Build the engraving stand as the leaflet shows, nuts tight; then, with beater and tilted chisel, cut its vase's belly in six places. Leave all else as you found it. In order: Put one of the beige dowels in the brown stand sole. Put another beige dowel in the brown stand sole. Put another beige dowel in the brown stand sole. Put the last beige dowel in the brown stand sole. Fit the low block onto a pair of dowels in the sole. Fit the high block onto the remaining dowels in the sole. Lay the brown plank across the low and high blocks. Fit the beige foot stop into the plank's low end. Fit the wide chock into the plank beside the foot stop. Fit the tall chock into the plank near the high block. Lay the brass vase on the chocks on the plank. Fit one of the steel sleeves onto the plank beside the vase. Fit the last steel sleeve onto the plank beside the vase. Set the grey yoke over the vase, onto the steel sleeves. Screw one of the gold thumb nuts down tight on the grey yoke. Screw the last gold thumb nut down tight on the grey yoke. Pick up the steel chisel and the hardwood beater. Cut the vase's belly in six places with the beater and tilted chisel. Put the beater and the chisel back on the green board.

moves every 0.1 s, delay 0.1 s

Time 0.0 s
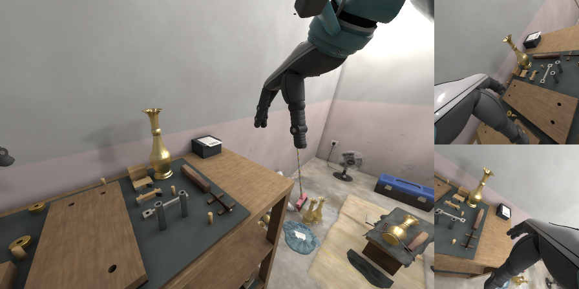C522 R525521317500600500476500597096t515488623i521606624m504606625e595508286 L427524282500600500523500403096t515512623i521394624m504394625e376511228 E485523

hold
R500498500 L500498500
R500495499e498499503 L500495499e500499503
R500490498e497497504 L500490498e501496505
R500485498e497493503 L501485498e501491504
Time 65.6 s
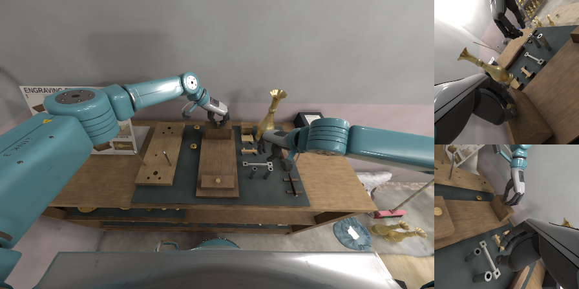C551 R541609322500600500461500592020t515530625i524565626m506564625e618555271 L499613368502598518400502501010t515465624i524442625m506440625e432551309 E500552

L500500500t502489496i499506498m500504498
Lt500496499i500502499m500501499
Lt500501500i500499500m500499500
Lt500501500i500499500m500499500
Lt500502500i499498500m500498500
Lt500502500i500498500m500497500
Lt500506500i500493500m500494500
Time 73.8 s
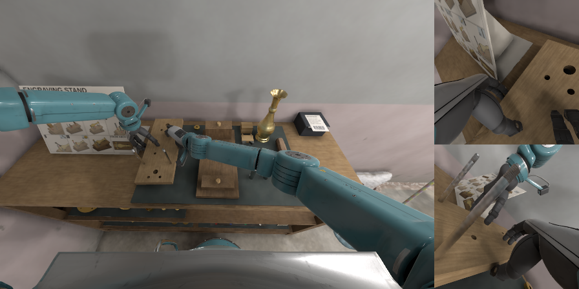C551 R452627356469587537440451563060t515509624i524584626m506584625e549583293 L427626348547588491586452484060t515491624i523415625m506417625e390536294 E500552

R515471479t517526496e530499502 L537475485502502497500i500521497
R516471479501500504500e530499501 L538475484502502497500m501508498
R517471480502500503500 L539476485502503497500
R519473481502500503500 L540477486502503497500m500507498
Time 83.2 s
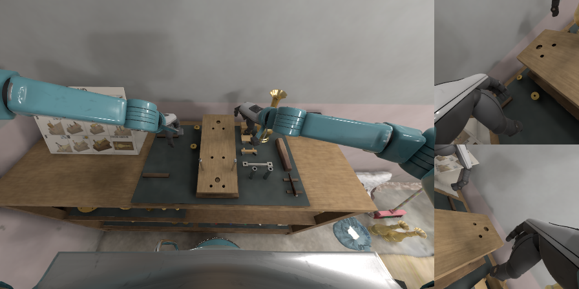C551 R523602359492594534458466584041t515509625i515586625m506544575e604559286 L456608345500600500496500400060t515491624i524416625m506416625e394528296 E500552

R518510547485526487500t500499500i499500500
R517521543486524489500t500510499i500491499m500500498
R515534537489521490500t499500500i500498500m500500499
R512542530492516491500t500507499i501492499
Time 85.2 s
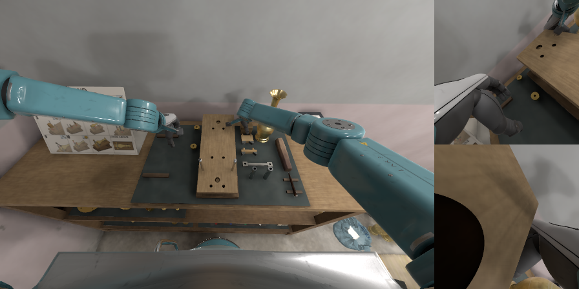C551 R536636384526597500503500600034t515513624i515580625m506544574e561566302 L456608345500600500496500400060t515491624i524416625m506416625e394528296 E500552

hold
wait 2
Rt500506500i500495500
hold
Ri500495500
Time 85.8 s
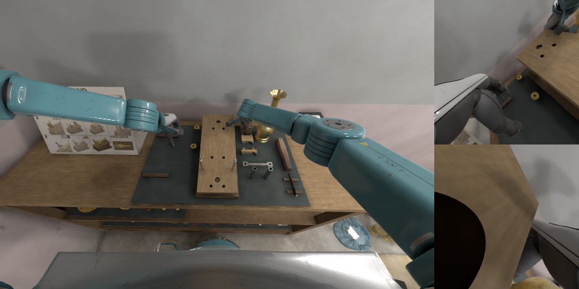C551 R537636384526597500503499600030t515516624i515578625m506544574e562566302 L456608345500600500496500400060t515491624i524416625m506416625e394528296 E500552

Rt500504500i500496500
Rt500504500i500496500
Rt500499500i500496500
Ri500496500
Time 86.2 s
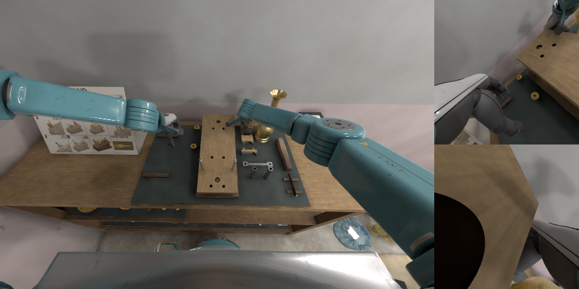C551 R537636384526597500503499600024t515519624i515573625m506544574e562566302 L456608345500600500496500400060t515491624i524416625m506416625e394528296 E500552

Rt500504500i500497500
Rt501512498i501491498m500500497
Rt502520496i502484496
Rt501520495i502482495m500500497
Rt501520495i502481495m500500497
Rm500500497
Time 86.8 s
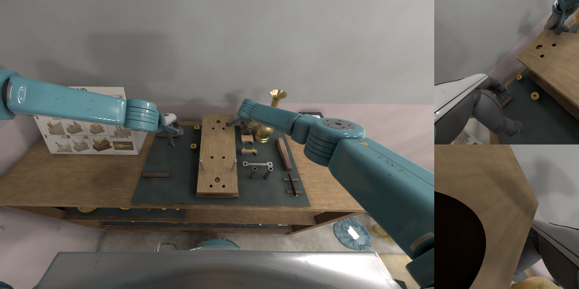C551 R537636384526597500503499600021t515522624i515571625m506544571e562566302 L456608345500600500496500400060t515491624i524416625m506416625e394528296 E500552

Rm500500497
Rm500500497
R500494499
R500484497m500500497
R501472491
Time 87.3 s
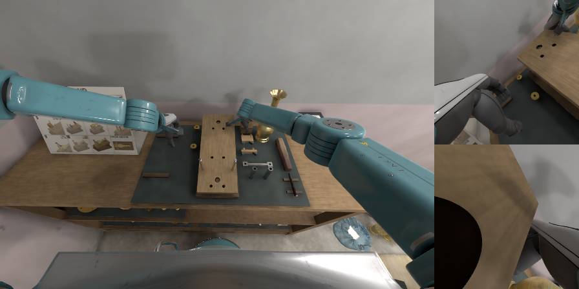C551 R536636384526597500503500600021t515522624i515571625m506544567e562566302 L456608345500600500496500400060t515491624i524416625m506416625e394528296 E500552

R502463480m500500497
R503458472
R504457468e536478497
R504456466m500501499
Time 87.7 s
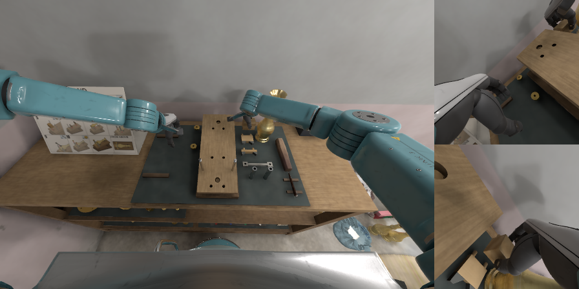C551 R537619375526597501503499600021t515522624i515571625m506544563e579557301 L456608345500600500496500400060t515491624i524416625m506416625e394528296 E500552

R504456465
R503456465
R503457465
R504458465e518478494
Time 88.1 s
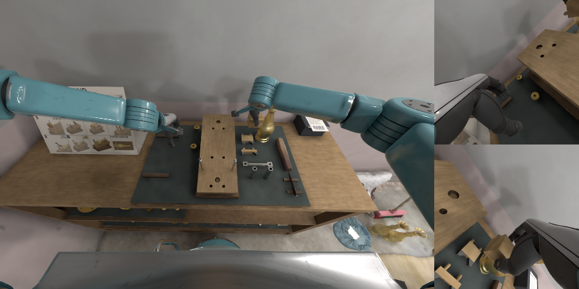C551 R538603362526597501503498600021t515522624i515571625m506545563e588551299 L456608345500600500496500400060t515491624i524416625m506416625e393528296 E500552

R505458464
R509463461
R514471457
R520483455
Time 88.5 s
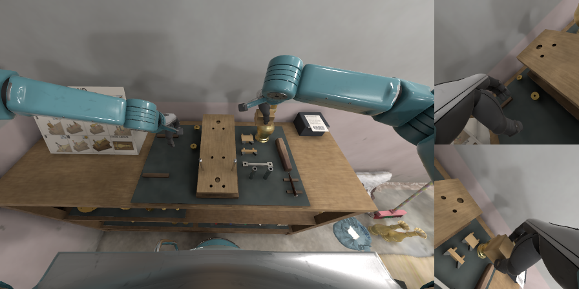C551 R541584344526597501503498600021t515522624i515571625m506545563e599542294 L456608345500600500496500400060t515491624i524416625m506416625e394528296 E500552

R526497454
R526515466500500499500e527505477
R521534487e520512481
R514546506
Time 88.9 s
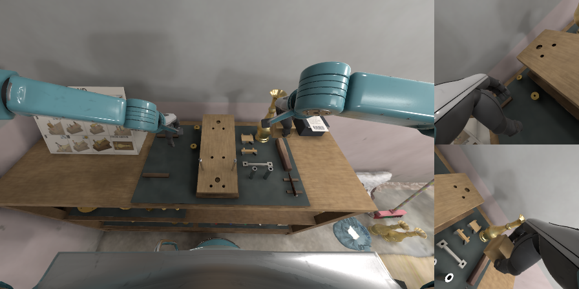C551 R550584329526597501503498600021t515522624i515571625m506545563e608543286 L456608345500600500496500400060t515491624i524416625m506416625e393528296 E500552

R508550518
R505549523
R504549524
R505549524e493519502
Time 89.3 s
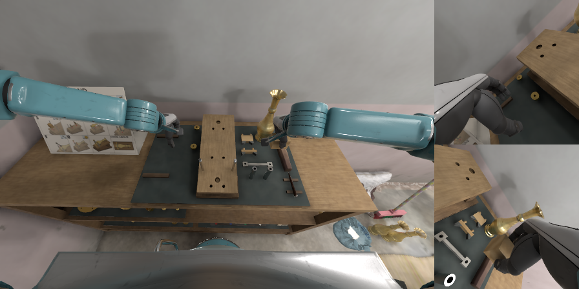C551 R554604335527596501503499600021t515522624i515571625m506545563e609552283 L456609345500600500496500400060t515491624i524416625m506416625e394528296 E500552

R504550525e490518504
R504547523e489518504
R503542519e489517503
R502534513
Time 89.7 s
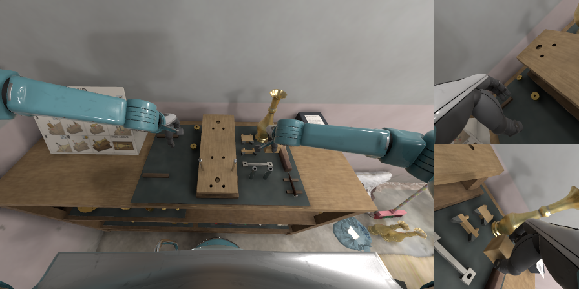C551 R557627345527596500503499600021t515522624i515571625m506545563e604561285 L456608345500600500496500400060t515491624i524416625m506416625e394528296 E500552

R501524507
R500515503
hold
R499501500
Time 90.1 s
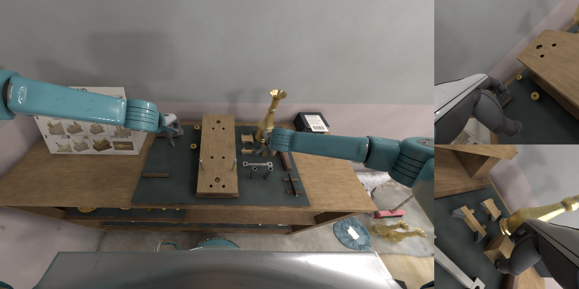C551 R557637348527596501503499600021t515522624i515571625m506545563e602565285 L456608345500600500496500400060t515491624i524416625m506416625e394528296 E500552

hold
R500500500
Rt500510498i501490498
Rt501500500i500499500
Rt500499500i500501500
Rt500499500i500501500
Rt500498500i500502500
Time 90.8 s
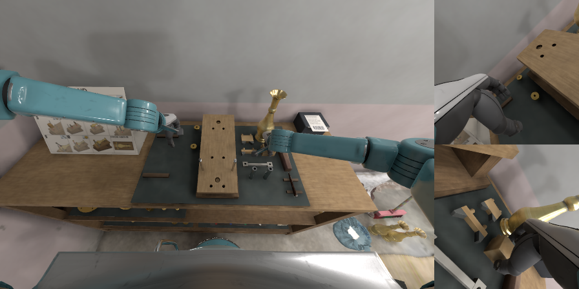C551 R557637348526596501503498600025t515520624i515574625m506545563e602565285 L456608345500600500496500400060t515491624i524416625m506416625e394528296 E500552

Rt500498500i500502500
Rt500493500i500507500m500499504
Rt500494500i500506500m500499506
Rm500500506
Rm500500506
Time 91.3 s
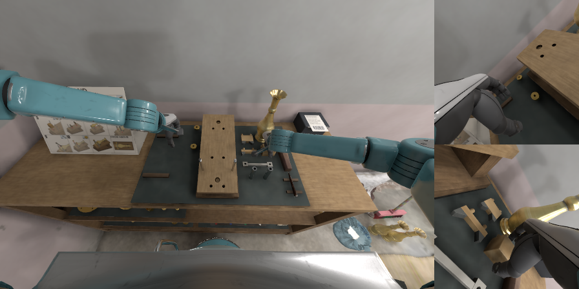C551 R557637348527596501503498600033t514514624i515580625m506544568e602565285 L456608345500600500496500400060t515491624i524416625m506416625e394528296 E500552

Rm500500506
hold
hold
R499488500502496499500t501498500i501503500
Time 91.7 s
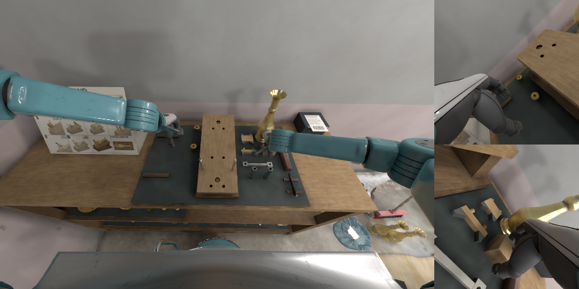C551 R557637348527596501503498600034t514513624i515580625m506544574e602565285 L456608345500600500496500400060t515491624i524416625m506416625e394528296 E500552

R499477499504491496500t501492500i501508500
R500478497507483493500t500491500i500510500
R499487495509477490500
R499493495510474489500t500496500e514492490
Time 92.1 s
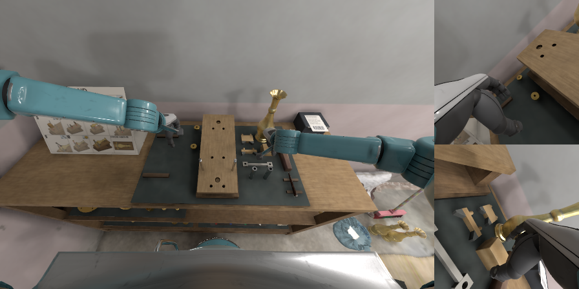C551 R557629348534593517479490597047t515505624i515590625m506544574e607562282 L456608345500600500496500400060t515491624i524416625m506416625e394528296 E500552

R499496495511473488500e514492489
R500497495511473488500
R500498495511473489500
R501498495510473489500
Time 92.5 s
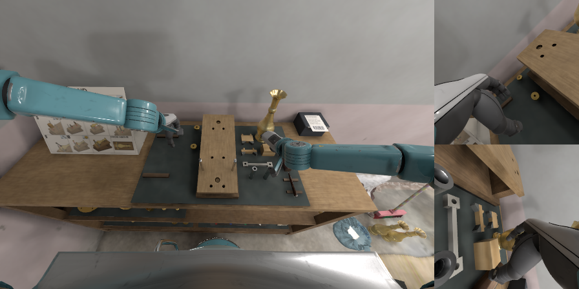C551 R557627347537583542446483582049t515503624i515590625m506544574e611559279 L456608345500600500496500400060t515491624i524416625m506416625e394528296 E500552

R501498495510473488500
R502498496511473488500
R502498496511473489500
R502498496511473489500
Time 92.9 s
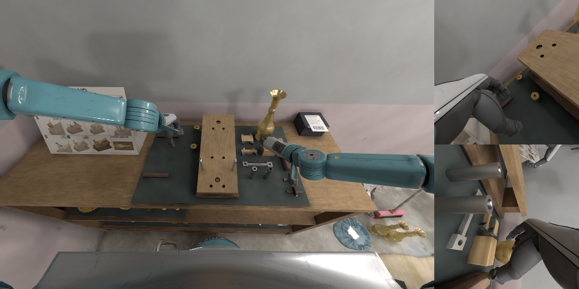C551 R557625346527566570413486547049t515503624i515590625m506544574e619558269 L456609345500600500496500400060t515491624i524416625m506416625e394528296 E500552

R502498497511473489500e510496486
R502501497510475490500
R502506498508478491500
R502513499506485493500
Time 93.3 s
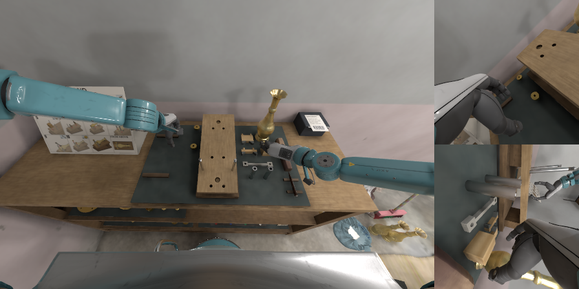C551 R557625345507552585401497511049t515503624i515590625m506544574e622558263 L456608345500600500496500400060t515491624i524416625m506416625e394527296 E500552

R502516499503492496500
R500511499
hold
hold
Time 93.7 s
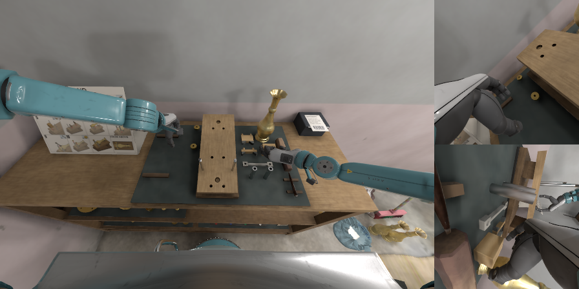C551 R557629345503550586400500503049t515503624i515590625m506544574e621562261 L456608345500600500496500400060t515491624i524416625m506416625e394527296 E500552

hold
hold
R499509500
R499517499
R500519499
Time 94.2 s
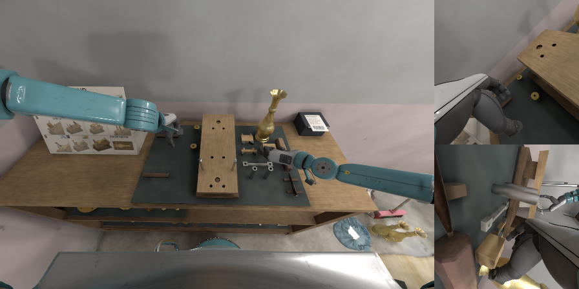C551 R557633345503550586400500503049t515503624i515590625m506544574e620565261 L456608345500600500496500400060t515491624i524416625m506416625e394527296 E500552

R500516499
R499510499
hold
hold
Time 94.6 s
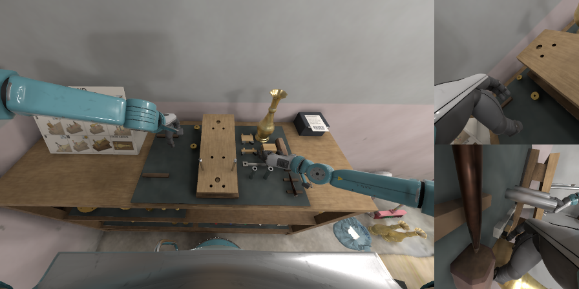C551 R556637344503550587400500504049t514504624i515590625m506544574e619568261 L456608345500600500496500400060t515491624i524416625m506416625e394527296 E500552

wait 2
Rt501505500i500494500
hold
Ri500494500
Rt500504500i500494500
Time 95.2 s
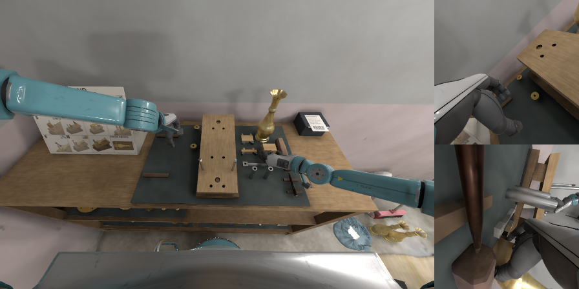C551 R556637344503550586400500504042t515508624i515585625m506544574e619568261 L456608345500600500496500400060t515491624i524416625m506416625e394527296 E500552

Rt500504500i500495500
Rt500504500i500495500
Rt500499500i500495500
R500500500t500504500i500495500
Rt501511499i501490499m500500497
Rt501518498i501486498
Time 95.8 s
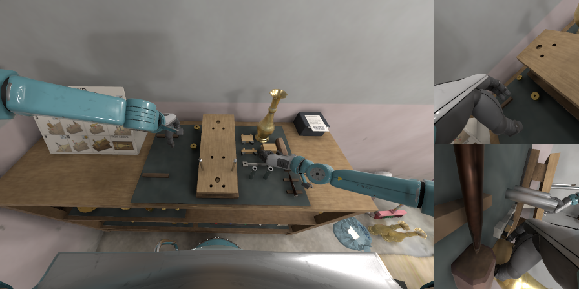C551 R556637344503550586400500504038t515509624i515579625m506544574e619568261 L456608345500600500496500400060t515491624i524416625m506416625e394528296 E500552

Rm500500497
Rt501518498i502483497m500500497
Rm500500497
Rm500500497
Rm500500497
